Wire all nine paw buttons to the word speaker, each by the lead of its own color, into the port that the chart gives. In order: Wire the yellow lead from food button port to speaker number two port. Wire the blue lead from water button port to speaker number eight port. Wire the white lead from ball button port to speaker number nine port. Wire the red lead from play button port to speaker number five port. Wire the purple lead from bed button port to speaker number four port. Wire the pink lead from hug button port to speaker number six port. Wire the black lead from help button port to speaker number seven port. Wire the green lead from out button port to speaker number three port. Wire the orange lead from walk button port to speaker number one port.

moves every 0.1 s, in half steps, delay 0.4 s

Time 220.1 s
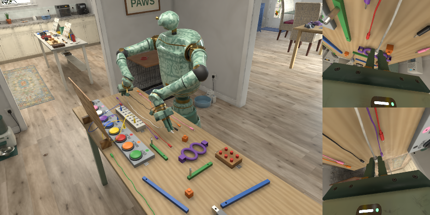C530 R410687635465581547412487455011e413618674 L499687507533581451571513569011e545610530

R500442486470520502500 L476442518508480530500
R498442484470522504500 L476442518508480530500
R496444486470522504500 L474444518506480530500
R494446486468520502500e492484536 L472448518506480528500
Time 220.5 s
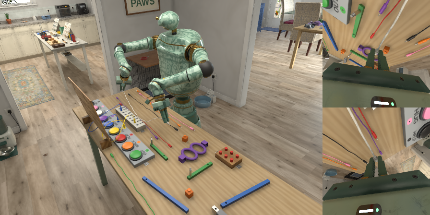C530 R410675632469590532407477473011e409609681 L494674511520589460555524580011e552604530

R488448486468520502500e492490540 L468450520508480528500
R482452486468522502500 L464454520508482528500
R480456486470520502500 L462458520506482528500
R476460488470520502500 L458462520506482528500
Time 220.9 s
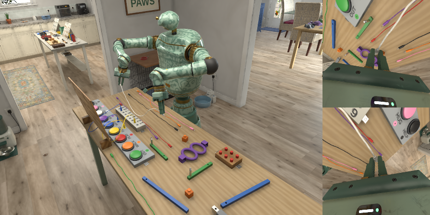C530 R409662628470594515405471494011e407602688 L488661515504594467536530589011e558601531

R468466488468520504500 L452468522506482526500
R462470488468522504500 L448470524506482526500
R456476490468522504500 L444476524506482526500
R450480490468520504500 L440482526506484526500e476488500
